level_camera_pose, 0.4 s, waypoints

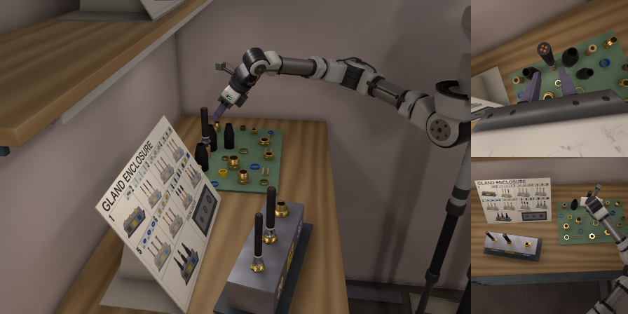R -65 530 1221, -54 82 18, 32 0 95, 35. Base. Camera 708, -1 49 87, 100 1 0
R484633555446582518532500595035 B500500500

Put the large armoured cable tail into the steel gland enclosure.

R472642559
